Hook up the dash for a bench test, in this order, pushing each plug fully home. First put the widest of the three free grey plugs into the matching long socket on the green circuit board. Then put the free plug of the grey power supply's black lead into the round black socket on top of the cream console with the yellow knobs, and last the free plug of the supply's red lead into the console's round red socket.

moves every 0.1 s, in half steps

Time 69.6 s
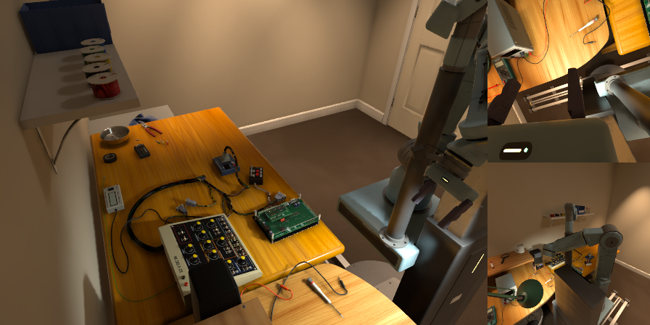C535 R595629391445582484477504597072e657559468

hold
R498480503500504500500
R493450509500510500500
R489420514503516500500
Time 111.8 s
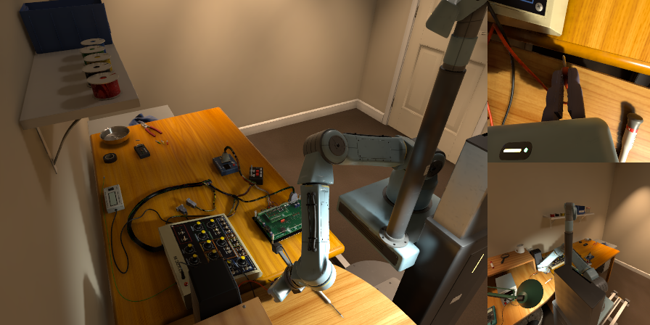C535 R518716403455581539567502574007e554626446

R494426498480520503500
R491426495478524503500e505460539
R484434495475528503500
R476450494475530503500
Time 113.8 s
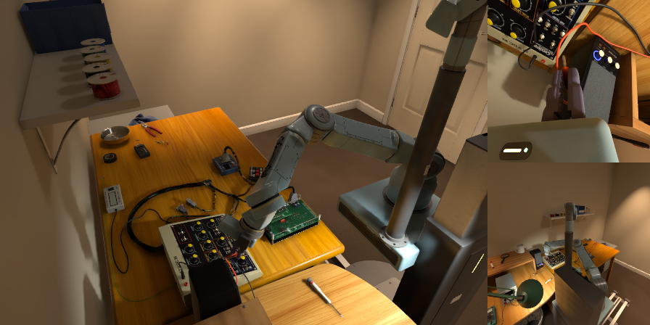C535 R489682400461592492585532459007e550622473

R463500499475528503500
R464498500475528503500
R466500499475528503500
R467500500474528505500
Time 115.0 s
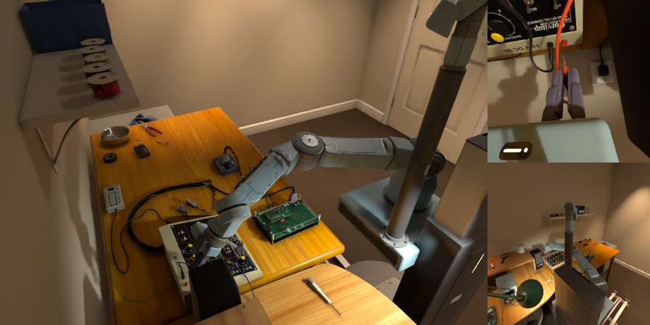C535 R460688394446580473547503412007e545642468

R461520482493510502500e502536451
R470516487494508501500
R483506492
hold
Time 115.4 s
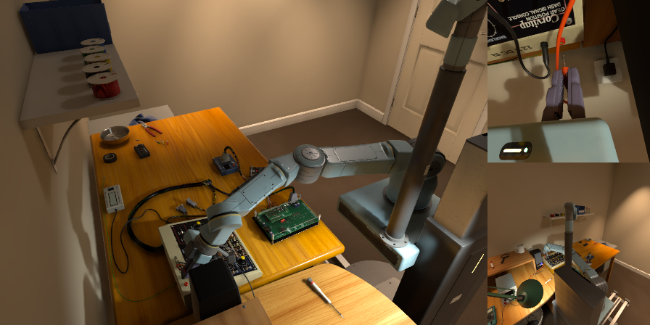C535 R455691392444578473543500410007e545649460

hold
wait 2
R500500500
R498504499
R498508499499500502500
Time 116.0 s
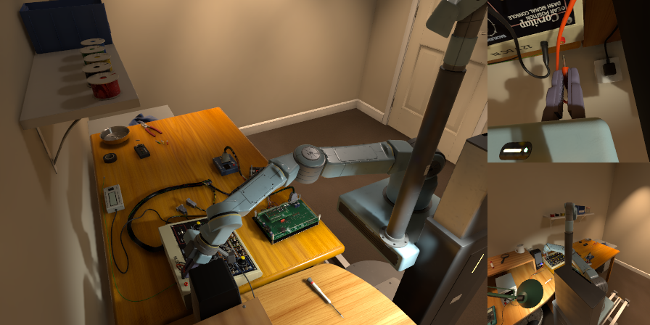C535 R455691392444578473544500410007e545649459

R497508498
R497506500
R498508499
R497508500502500501500
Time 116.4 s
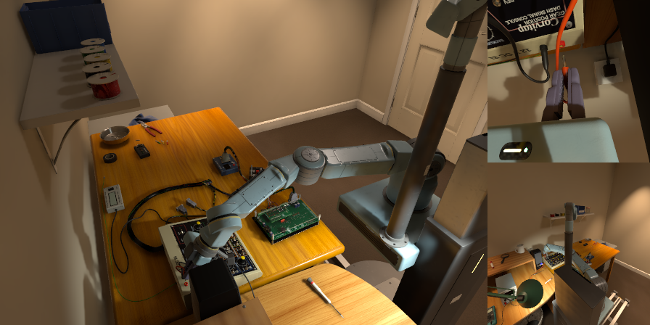C535 R454692392444578473544500410007e545650459

R498508499
R498510499
R500510500
R500510500
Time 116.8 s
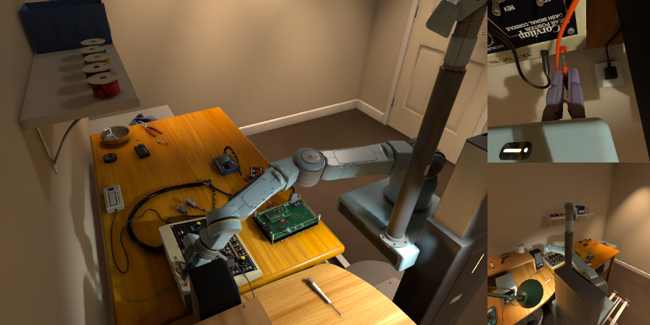C535 R454695392443578473544501410007e545651458

R498510499
R497512498
R498510499
R500514500
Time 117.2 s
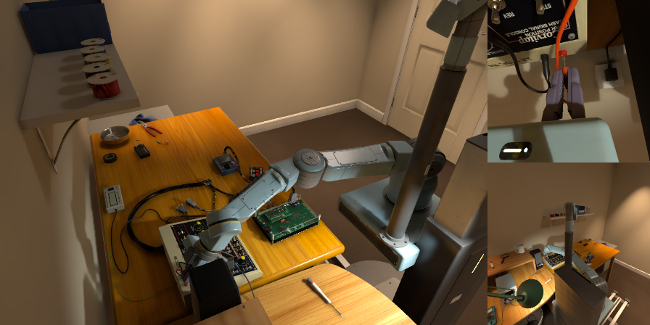C535 R454696392443578473543501410007e545652458

R500520500
R500524500
R498520499
R498512499
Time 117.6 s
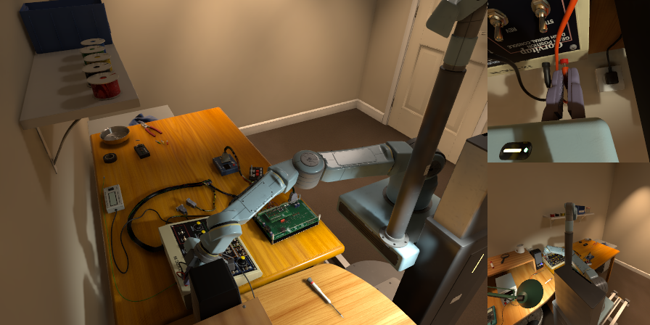C535 R454698392443578473543501410007e545653458

R498516499
R498520499
R498520499
R498518499
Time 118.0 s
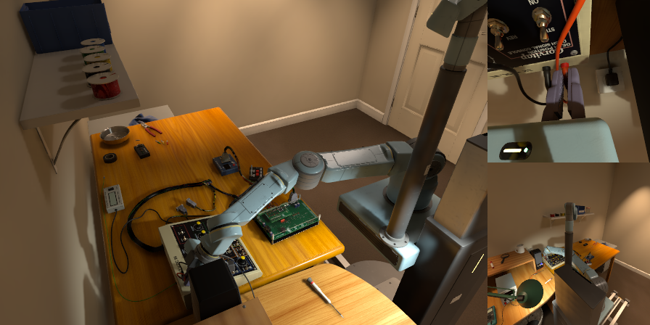C535 R454700392443577473544501410007e545654458

hold
hold
R498508499
R498502499500500497510
R498500499498500499508
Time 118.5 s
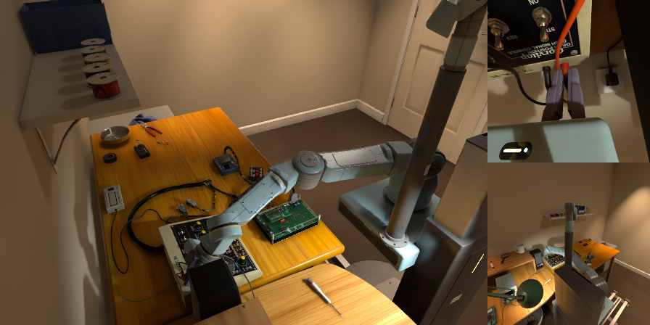C535 R454700392443578473544500410007e545654458

R498500499500500500500
R500500500
hold
R500500500
R501500498
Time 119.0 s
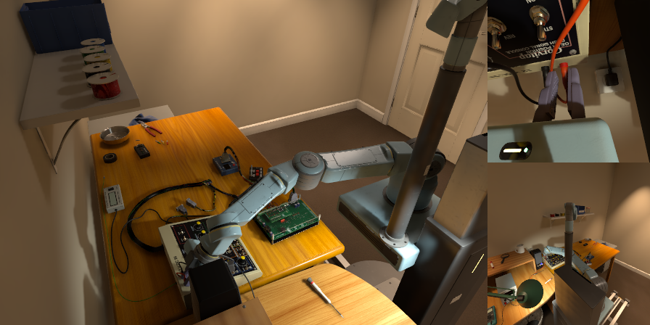C535 R454700391443578473544500410015e545654458

R502500497
R504496498
R512478504
R521454512500500500504e497466543
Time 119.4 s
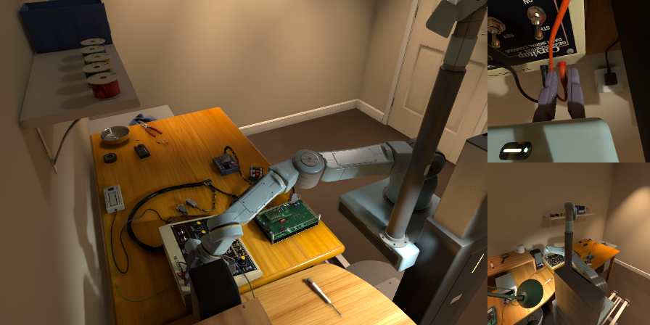C535 R455698391443578473543500410015e545652460

R537436518
R547434524500500497513
R560440531501500496500
R566448536502498494514
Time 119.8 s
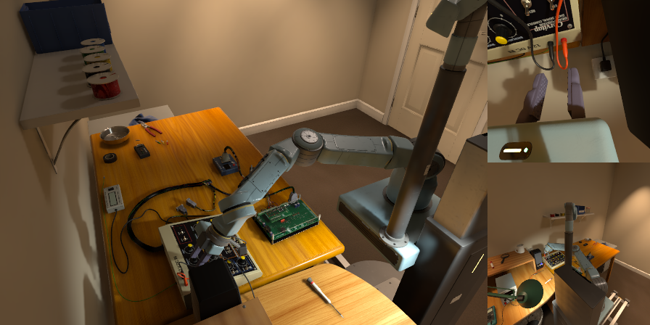C535 R465685396444578473543500410031e545639473

R564456535502498494500
R556462528502500494509e514456551
R549468525502500494500e512466540
R541472522502500494504e513468533
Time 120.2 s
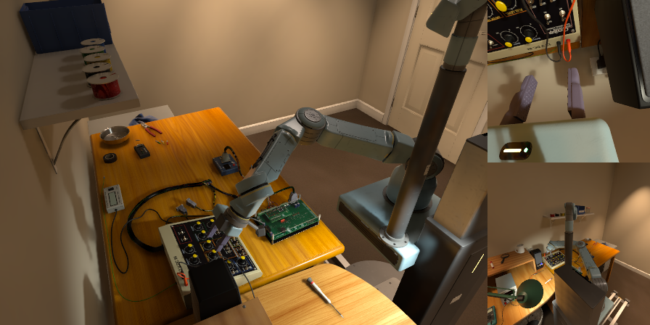C535 R477676403447581474544500410046e548628485

R534476518e512474527
R526482512
R514492508
hold
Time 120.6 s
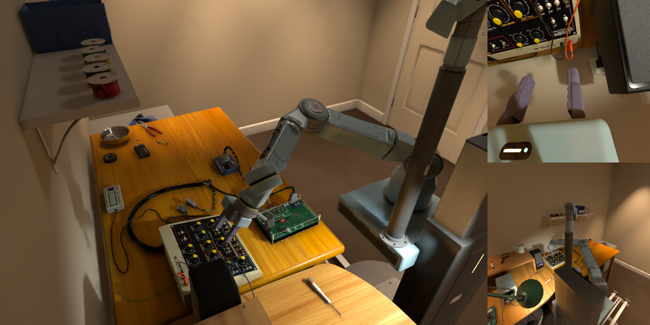C535 R483672406448582475544500410050e550624490

hold
hold
hold
hold
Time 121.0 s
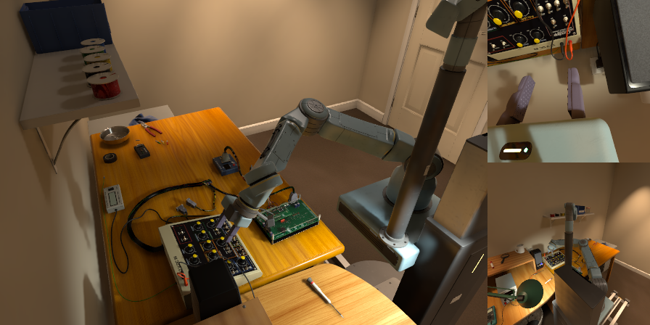C535 R483672406449582475544500410050e550624490

hold
hold
hold
hold
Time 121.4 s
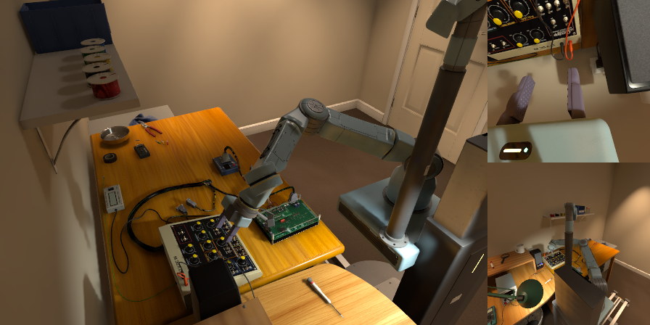C535 R483672406449582475544500410050e550624490

done
